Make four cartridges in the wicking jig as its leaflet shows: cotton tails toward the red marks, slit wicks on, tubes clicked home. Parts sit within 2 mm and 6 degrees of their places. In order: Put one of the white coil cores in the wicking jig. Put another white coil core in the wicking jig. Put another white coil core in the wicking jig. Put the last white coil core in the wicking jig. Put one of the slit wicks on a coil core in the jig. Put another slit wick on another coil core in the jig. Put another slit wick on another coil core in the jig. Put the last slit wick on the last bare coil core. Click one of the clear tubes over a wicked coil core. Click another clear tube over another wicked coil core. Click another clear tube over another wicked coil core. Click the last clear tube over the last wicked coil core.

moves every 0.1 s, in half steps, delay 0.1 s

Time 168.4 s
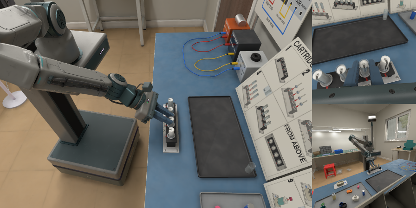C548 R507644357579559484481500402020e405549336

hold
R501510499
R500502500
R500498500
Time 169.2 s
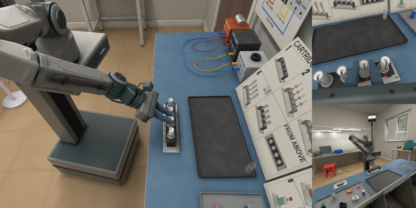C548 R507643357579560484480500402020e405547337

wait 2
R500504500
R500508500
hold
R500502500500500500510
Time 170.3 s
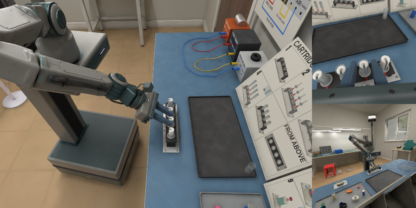C548 R507644357579560484480500402030e405548337

R504472498
R525466485500498500500
R549468469
R572482453501496499500e540490510
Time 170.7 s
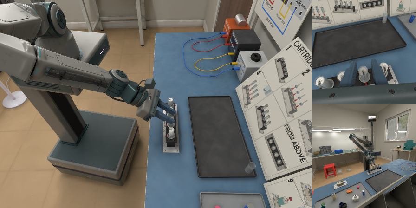C548 R510638355579560485481500402030e405543338

R585496445501494499500
R589506441499494499500
R589506441499494499503
R588506442499492499500
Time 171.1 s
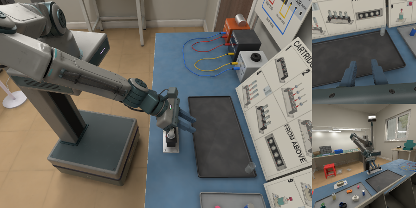C548 R527638343579559488485500401030e414544339

R589508441500492500500
R589510441501492499500
R589510441501492499500
R587510440499494499500
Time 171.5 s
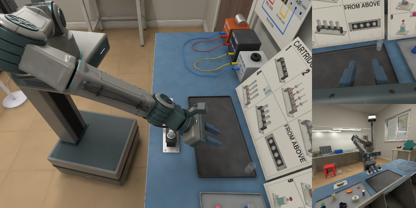C548 R543640333580559492490500400033e426551340

R588508442499494499500
R579512448
R565514454500496500500
R546514469
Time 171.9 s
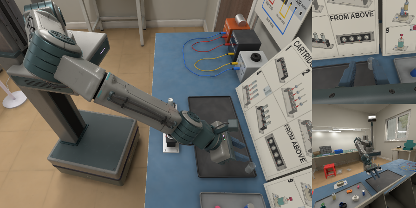C548 R561642321581559496495500400033e440562343

R526512481
R511508491
hold
hold
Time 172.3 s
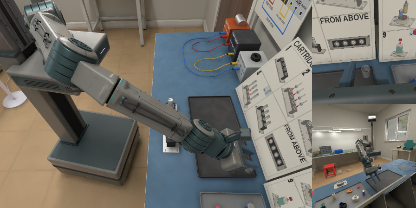C548 R567644316580559497496500400033e447568346

hold
R503516497
R507534496
R507546498
R504542498
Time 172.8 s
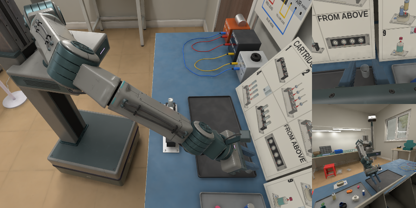C548 R568648316581559497496500400033e448571346

R503532500
R501520499
hold
R499502501
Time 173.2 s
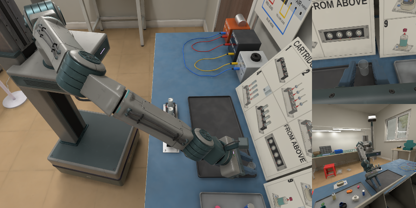C548 R569654316581559497496500400033e450577347

hold
R500500500500500500467
hold
hold
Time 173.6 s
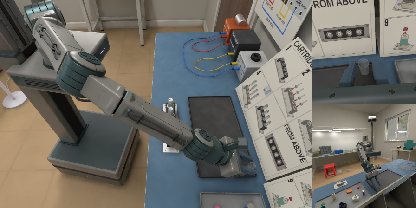C548 R569655316581559497496500400020e450578347

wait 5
R500500503
hold
hold
hold
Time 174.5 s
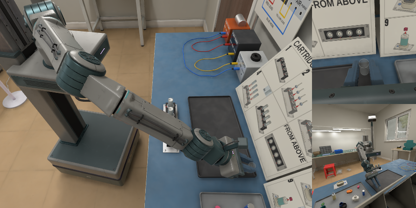C548 R569655316581559497496500400020e450578347

R500486500
R496472502
R475458512500502500500
R447452524
R423454535500504500500
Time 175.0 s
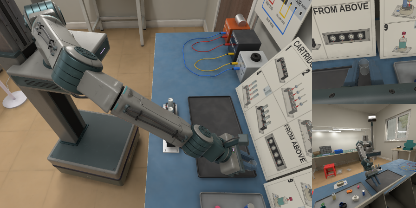C548 R567650317581559496495500400020e447572346

R413464539500504500500
R411472545500504500500
R409474544500506500500
R408474542501506501500e426442491
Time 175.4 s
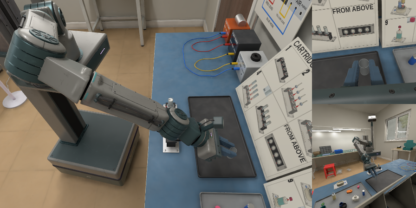C548 R553643323581559494492500400020e431558340

R409474544501506501500e431442498
R409474544500506500500
R408474542500506500500
R408476542500506500500
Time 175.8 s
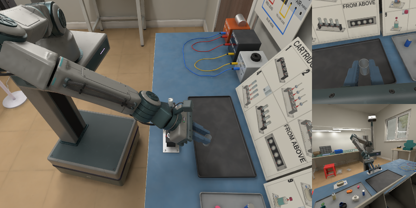C548 R532636334580559489487500401020e416547339

R411478542501506501500
R419484539
R430492533500502500500
R451502523
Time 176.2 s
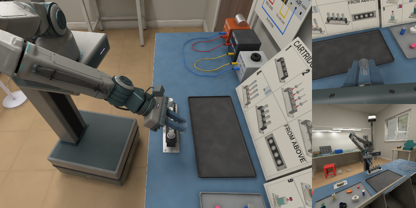C548 R514631342580559486483500402020e401539340

R472508512
R489508506
hold
hold
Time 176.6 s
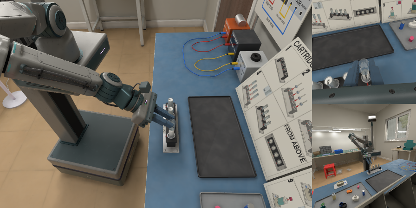C548 R507632346580559486482500402020e395540339

hold
R501504499
R501508499
R500510500e510498501
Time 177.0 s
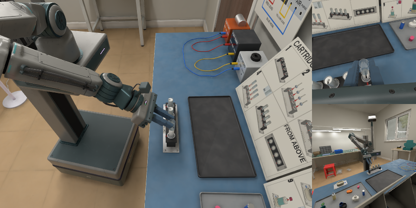C548 R507633346580559486482500402020e395540339

R500508500e510496501
R500506500e506500500
R500508500e501508496
R500512500e501512496
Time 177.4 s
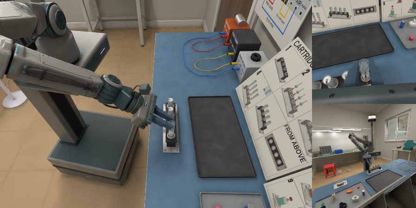C548 R507634345580558486482500402020e396540339

R500514500e503514494
R500520500e503520491
R500526500e504526490
R500532500e503530489
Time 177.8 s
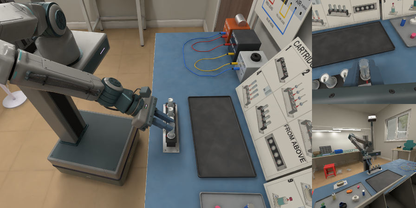C548 R507638346580559486483500402020e397543338

R500528500e504528490
R500522500e503522491
R500516500e503516494
R500512500e501512496
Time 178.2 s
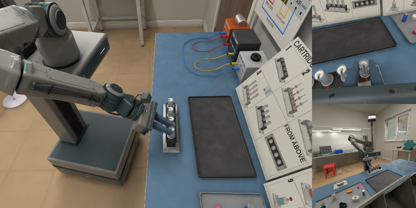C548 R507643346580558486483500402020e397548336

R503512500e503512497
R504514498500502503500e506512497
R506518500e508512497
Re508510497
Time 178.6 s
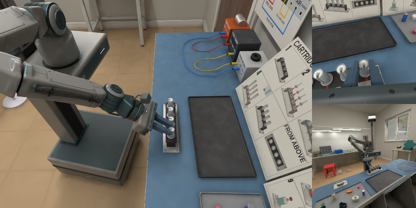C548 R507643346580558485482500402020e397550335

R504518498
hold
hold
R501510499
R500502500
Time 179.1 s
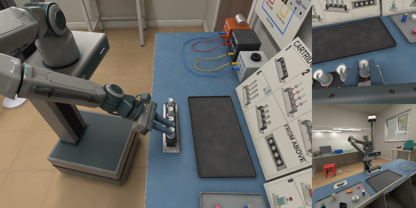C548 R507643346580558485482500402020e397552335

R500498500
R500494500
hold
hold
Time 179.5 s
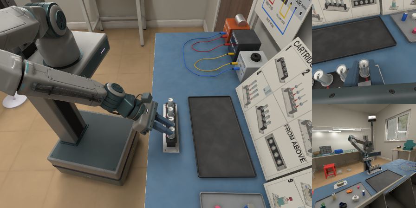C548 R507643346579559485482500402020e397549336

hold
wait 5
R500502500500492500500
R500506500500486500500
R499506499501488499500
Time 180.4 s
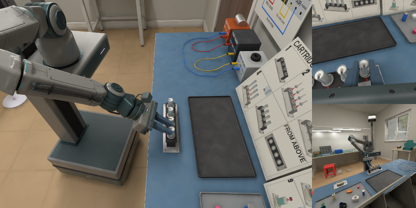C548 R507643346579559487483500401020e397549336

R500502500501494499510
hold
hold
hold
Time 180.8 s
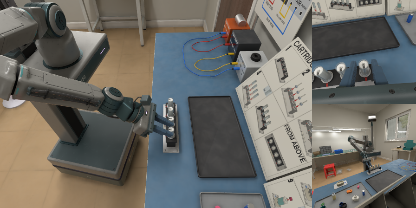C548 R507643346580559492489501401030e395551335

R500498500
R500486500
R497470503500500500505
R491446516499498501500
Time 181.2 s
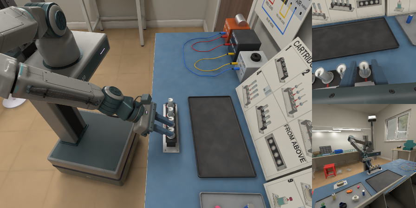C548 R507642345580559491489501401032e395550335

R484428532499496501540
R476420549500494503540e486404544
R469422559502492504540
R471430560500492503535
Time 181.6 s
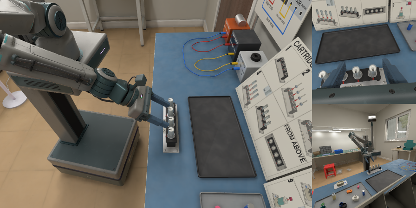C548 R503627353580560494492500400089e392536341

R472442553500494503500
R480464539
R488482524
R495494511500498500500
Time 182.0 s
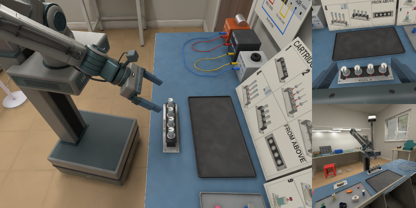C548 R498617362579561496495500400110e388521351

hold
hold
hold
hold
